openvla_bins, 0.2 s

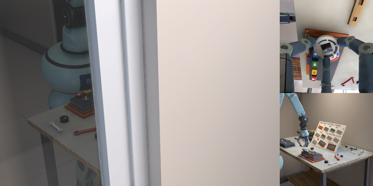R -104 -78 2009, 5 90 44, 33 40 -85, 49, tips 0 -32 147, 28 16 146, -28 17 146. Base. Camera 905, -4 -90 -44

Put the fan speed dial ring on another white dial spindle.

106 138 103 130 163 145 61 128 128 128 128 128 128 128 128 128 128 128 128
